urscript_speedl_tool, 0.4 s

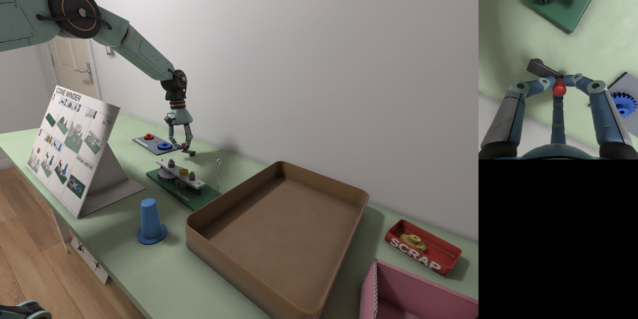R -197 343 818, 17 97 -15, -72 22 65, 14, tips 0 -13 145, 14 8 146, -13 7 146. Base. Camera 403, 3 43 90, 100 -8 0

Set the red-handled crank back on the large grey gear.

speedl(in_tool([0.154, -0.097, -0.096, -0.27, -0.02, 0.00]), a=5)
rq_move(255)
set_thumb([0.000, 0.000, 0.000])
set_index([0.000, 0.000, 0.000])
set_middle([0.000, 0.000, 0.000])
set_base([0.000, 0.000, 0.000])
